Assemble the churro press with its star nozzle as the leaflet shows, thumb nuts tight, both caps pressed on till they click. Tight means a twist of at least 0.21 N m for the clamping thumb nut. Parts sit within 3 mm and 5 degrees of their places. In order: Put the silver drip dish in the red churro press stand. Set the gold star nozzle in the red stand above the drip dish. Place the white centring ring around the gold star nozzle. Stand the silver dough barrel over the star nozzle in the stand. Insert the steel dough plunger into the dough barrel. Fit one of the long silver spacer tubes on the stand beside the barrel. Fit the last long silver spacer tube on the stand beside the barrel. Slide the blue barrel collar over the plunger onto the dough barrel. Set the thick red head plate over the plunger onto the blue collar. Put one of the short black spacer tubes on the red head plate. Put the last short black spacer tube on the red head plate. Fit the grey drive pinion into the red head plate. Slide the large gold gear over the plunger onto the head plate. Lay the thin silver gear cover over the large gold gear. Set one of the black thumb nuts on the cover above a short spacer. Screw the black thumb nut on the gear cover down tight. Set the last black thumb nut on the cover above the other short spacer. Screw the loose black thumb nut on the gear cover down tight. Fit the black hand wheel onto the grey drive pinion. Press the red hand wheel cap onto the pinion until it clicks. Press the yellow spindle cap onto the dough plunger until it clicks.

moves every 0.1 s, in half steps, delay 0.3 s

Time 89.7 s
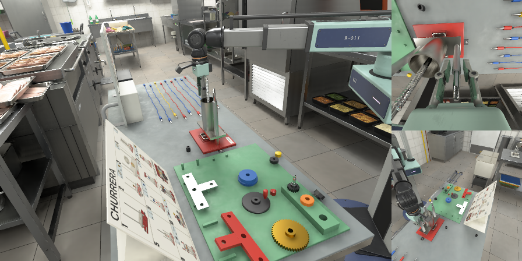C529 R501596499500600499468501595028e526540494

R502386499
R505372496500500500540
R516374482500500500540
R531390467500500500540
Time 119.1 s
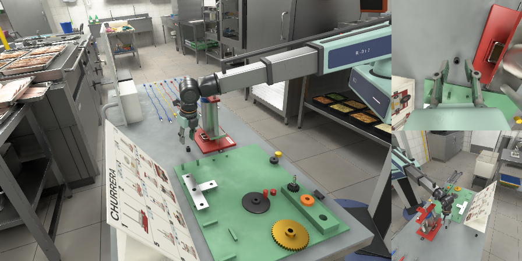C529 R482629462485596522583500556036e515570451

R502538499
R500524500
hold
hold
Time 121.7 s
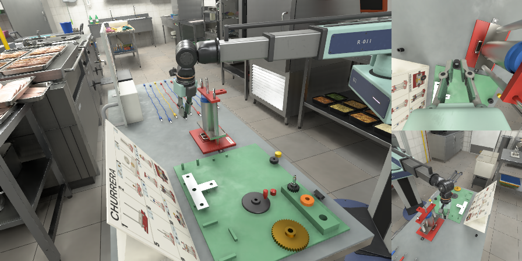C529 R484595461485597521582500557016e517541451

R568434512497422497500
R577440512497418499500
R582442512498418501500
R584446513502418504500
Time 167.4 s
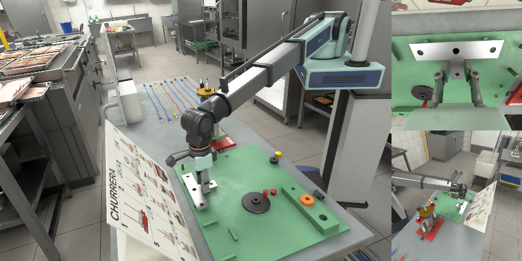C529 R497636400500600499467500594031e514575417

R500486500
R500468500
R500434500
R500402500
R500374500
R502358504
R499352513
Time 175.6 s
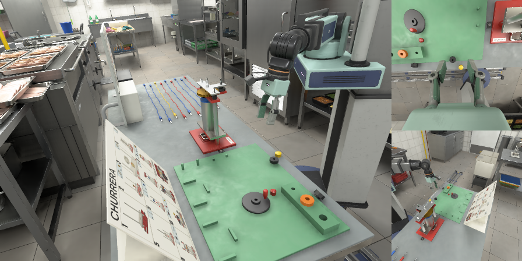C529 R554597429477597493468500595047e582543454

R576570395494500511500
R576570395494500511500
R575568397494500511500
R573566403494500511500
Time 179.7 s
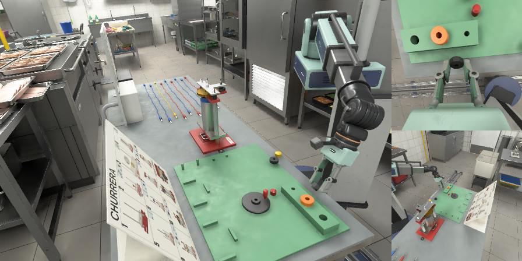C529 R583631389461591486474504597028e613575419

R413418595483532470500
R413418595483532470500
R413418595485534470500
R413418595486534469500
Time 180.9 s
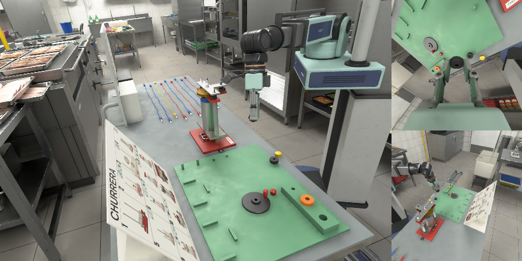C529 R542591434498596473535526590028e564539464

R412418597500532465500
R411418596500532465500
R413420595502532464500
R415426591503530466500
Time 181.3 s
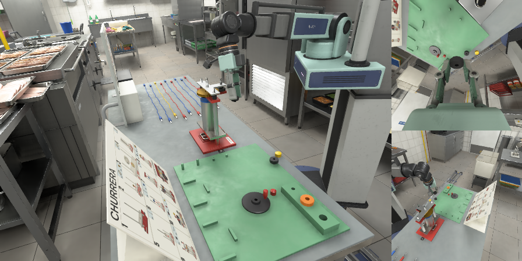C529 R528578449511595470555519581028e545529478

R431460576502526471500
R449498557504518479500
R471528532503510488500
R485538515
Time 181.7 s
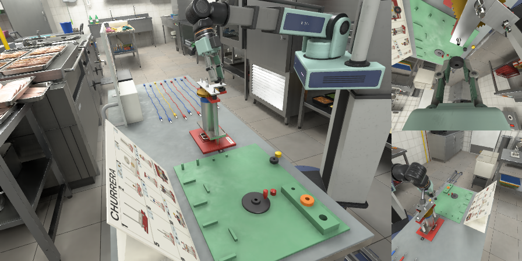C529 R514565464524591467571507570028e526519491

R495530504
hold
hold
hold
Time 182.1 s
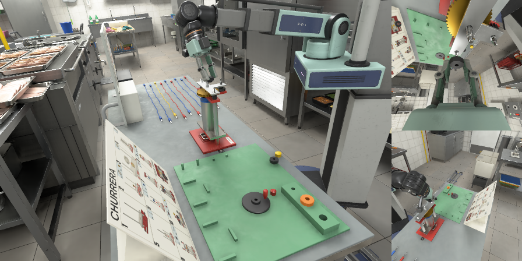C529 R509568470529590467576500565028e516521497

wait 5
R502502499
R503502497
R505502496
R506502493
R508504492503500501500
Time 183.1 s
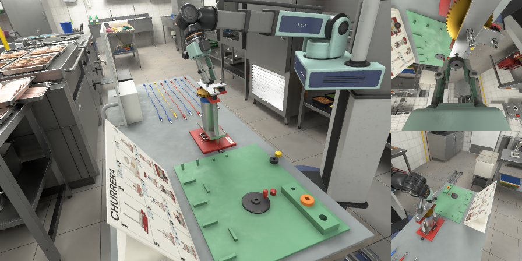C529 R509570470528590467576500565028e516523497

R509504490
R510504489
R510504489503500501500
R509504490
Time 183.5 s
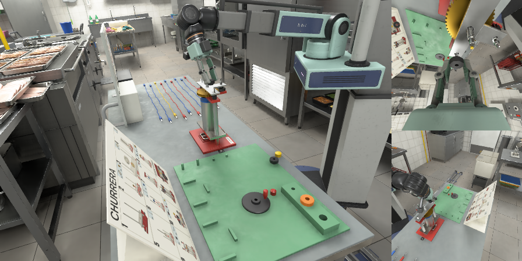C529 R510570469528590468576500565028e517523496

R509506490503500501500
R508508492
R506510493
R503512497
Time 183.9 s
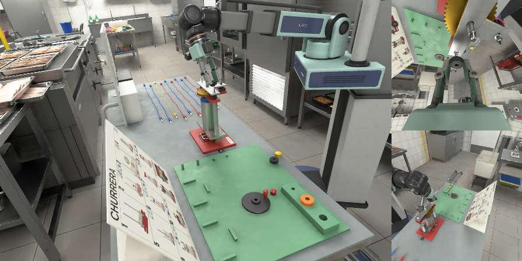C529 R512571467528591469576499566028e519523494

R501514497
R500516500
R500516500
R500514500
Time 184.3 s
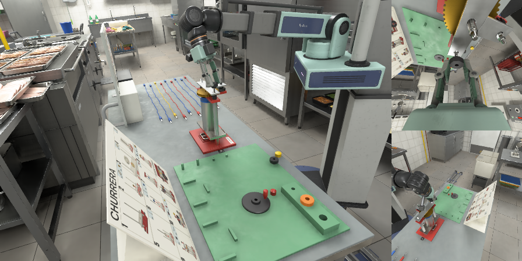C529 R513573466528591469576499566028e520524493

R500512500
hold
hold
hold
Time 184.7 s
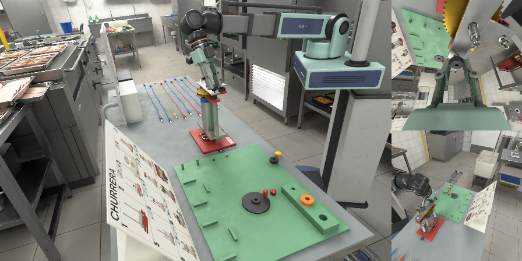C529 R513575466528591469576499565028e520527493

hold
R500502500500500500510
hold
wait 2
R500500500501500502500
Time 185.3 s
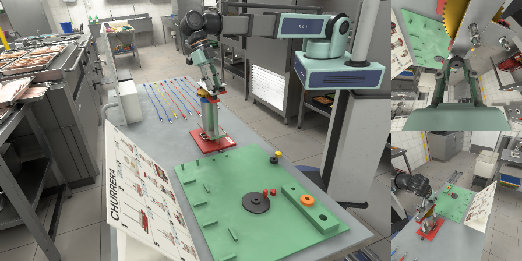C529 R513576466527591469576499565030e520527493

R500500500508500508500
R500502500515500513500
R500502500522500521500
R500504500528500525500
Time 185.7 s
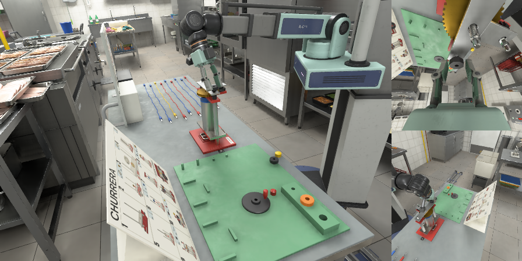C529 R513576466527591470576499565039e520527493

R500502500532500528500
R500504500532500529500
R500502500530500528500
R501502502526500526500
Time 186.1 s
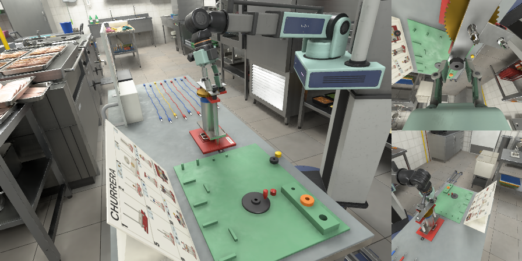C529 R513576466517597481576499565039e524526488

R500500500519500518500
hold
R500500500
hold
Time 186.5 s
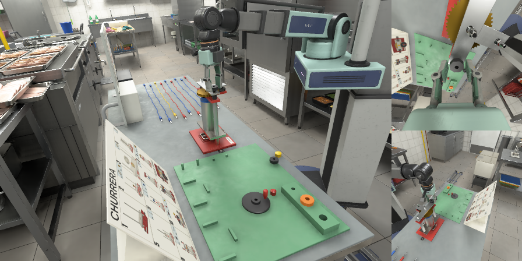C529 R513577466502600497576500565039e532524481

hold
R500500500500458500500
R500500500500414500500
R500500500500376500500
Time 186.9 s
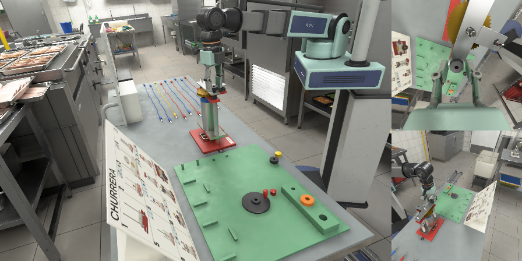C529 R513577466500600500576500565039e534524478

R500500500500362500500
R500500500500358500500
R500500500500358500500
R500500500500358500500
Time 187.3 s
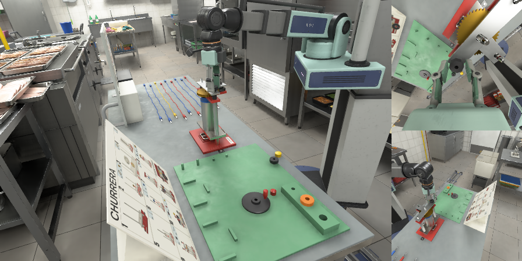C529 R513577466500600500540500592039e534524479

R500500500502358499500
R500500500502356499500
R500500500502356499500
R500500500500356500500
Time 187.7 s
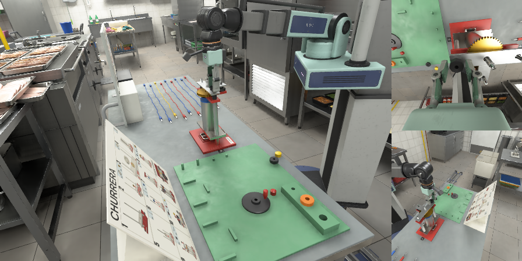C529 R513577466500600500464500593039e534524479

R500500500500358500500
R500500500500358500500
R500500500500358500500
R500500500500356500500
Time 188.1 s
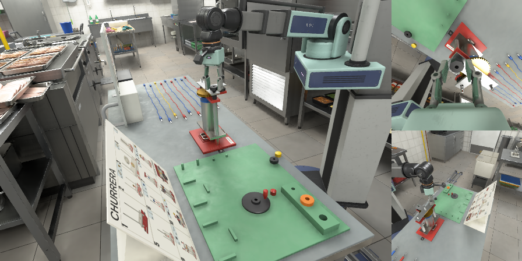C529 R513577466500600500408500540039e534524478

R500500500500356500500
R500500500500356500500
R500498500500358500500
R500498500500358500500
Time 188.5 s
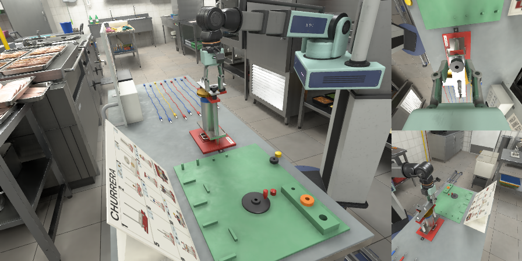C529 R513577466500600500407500464039e534524479

R500498500500364500500
R500500500500400500500
hold
hold
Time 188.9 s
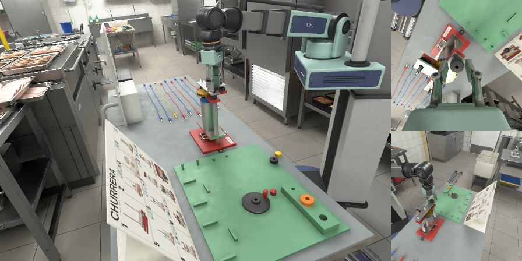C529 R513577466500600500459500409039e534524479

R500500500500494500461
hold
hold
hold
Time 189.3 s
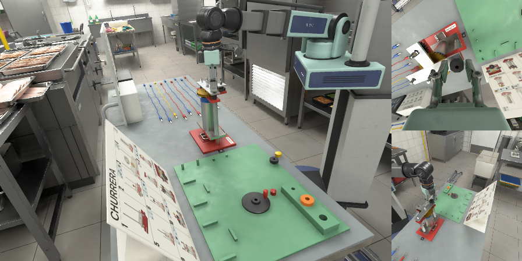C529 R513577466500600500492500400039e534524479

hold
hold
R500500500500508500500
R500500500500546500500
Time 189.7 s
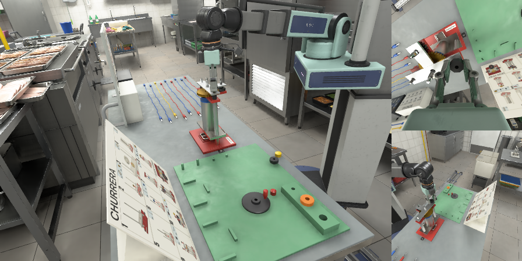C529 R513577466500600500493500400029e534524479

R500500500500590500500
R500500500500628500500
R500500500500644500500
R500500500500650500500
R501500502500650500500
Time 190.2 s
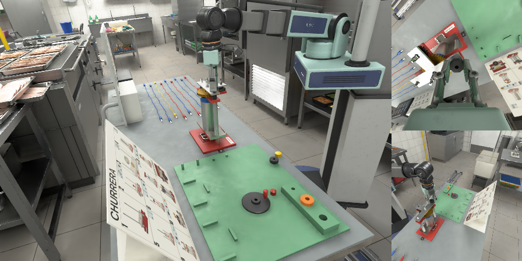C529 R513577466500600500474500403028e534524479

R501500502500650500500
R501500502500650500500
R501500502500652500500
R501500502500652500500
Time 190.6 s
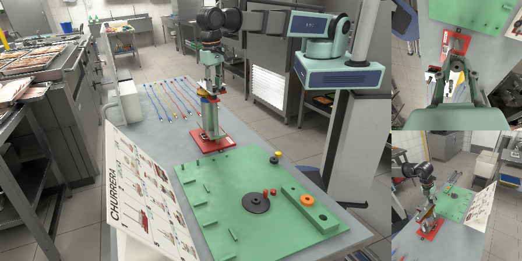C529 R513577466500600500413500451028e534524479

R501500502500652500500
R501500502500652500500
R501500502500652500500
R501500502500652500500
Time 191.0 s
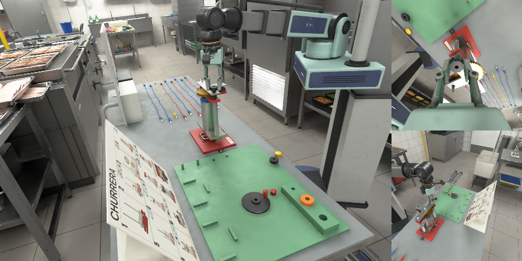C529 R513577466500600500405500531028e534524479

R501500502500652500500
R501500502500652500500
R501500502500650500500
R501500502500650500500
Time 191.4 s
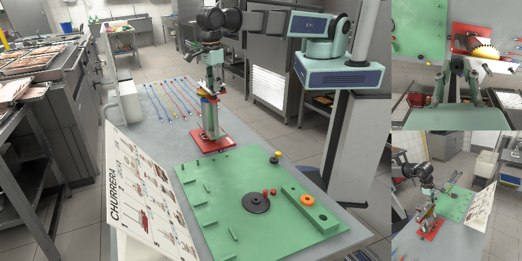C529 R513577466500600500459500591028e534524479

R500500500500650500500
R500500500500652500500
R500502500500652500500
R500502500500652500500
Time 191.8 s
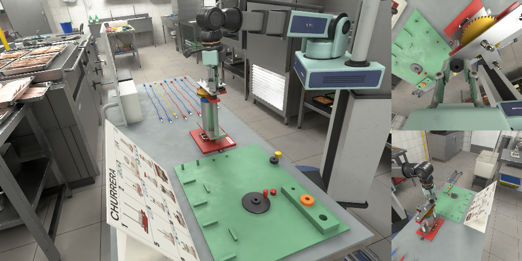C529 R513577466500600500540500592028e534524479

R500502500500652500500
R500502500500652500500
R500502500500652500500
R500502500498644501500
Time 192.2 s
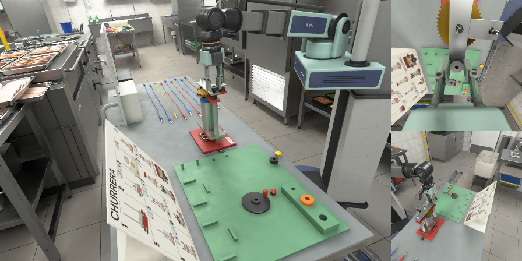C529 R513577466500600500595500533028e534524478

R500502500500606500500
hold
hold
hold
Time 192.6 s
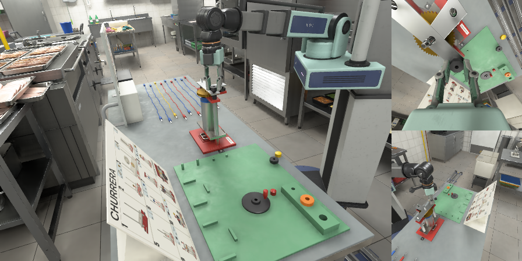C529 R513577466500600500588500452028e534524478

hold
hold
R500500500500500500510
hold
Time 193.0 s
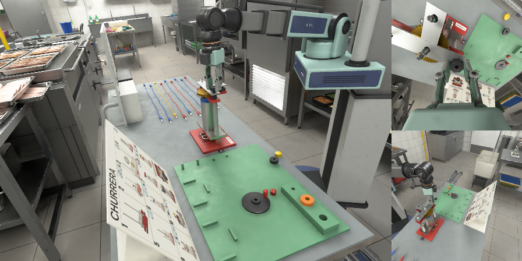C529 R513577466500600500573500431028e534524478

hold
hold
R500500500500476500500
R500500500500434500500
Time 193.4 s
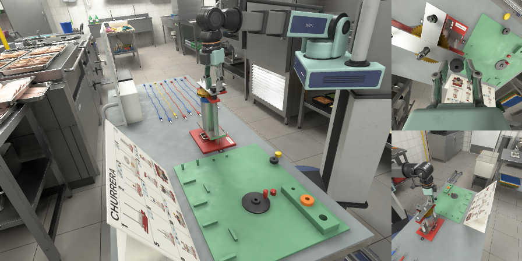C529 R513577466500600500572500431039e534524479

R500500500500394500500
R500500500500370500500
R500500500500360500500
R500500500500358500500
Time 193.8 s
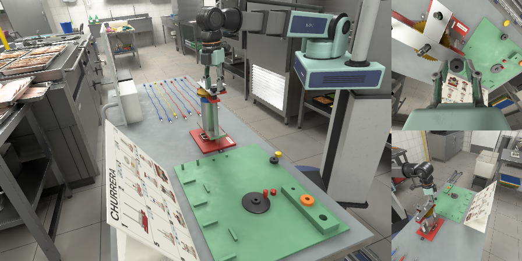C529 R513577466500600500584500445039e534524479

R500500500500358500500
R500500500500358500500
R500500500500358500500
R500500500500356500500
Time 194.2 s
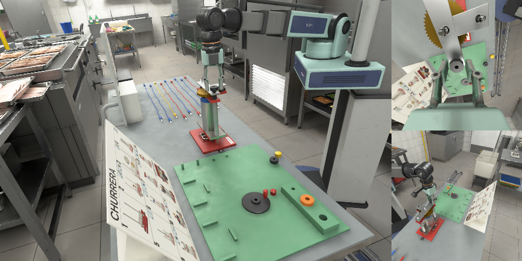C529 R513577466500600500598500518039e534524478

R500500500500356500500
R500500500500356500500
R500500500500358500500
R500500500500358500500
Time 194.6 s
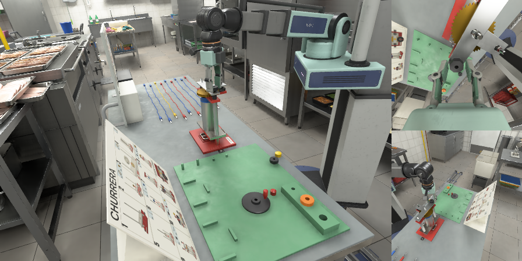C529 R513577466500600500557500582039e534524478

R500500500500358500500
R500500500500356500500
R500500500502356499500
R500500500502356499500
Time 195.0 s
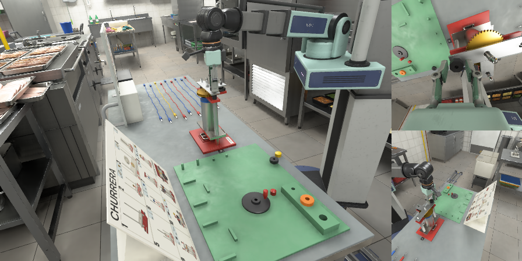C529 R513577466500600500483500598039e534524479

R500500500500358500500
R500500500500358500500
R500500500500358500500
R500500500500356500500
